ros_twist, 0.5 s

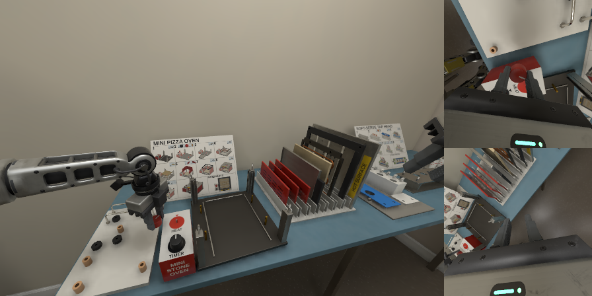R 396 -380 1217, 44 0 -90, -38 -91 -19, 30. L 455 223 983, 0 0 -100, 97 -24 0, 32. Base. Head 2 23. Camera 132 4 1371, 92 4 -40, 4 -100 0

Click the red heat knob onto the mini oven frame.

right_twist: {linear: {x: 0.000, y: 0.000, z: 0.000}, angular: {x: 0.00, y: -0.01, z: 0.00}}
right_gripper: {position: 0.030}
left_twist: {linear: {x: 0.040, y: -0.099, z: 0.021}, angular: {x: 0.01, y: -0.01, z: 1.32}}
left_gripper: {position: 0.022}
cmd_vel: {linear: {x: 0.000, y: 0.000}, angular: {z: 0.000}}
head: {pan: 0.00, tilt: 0.00}
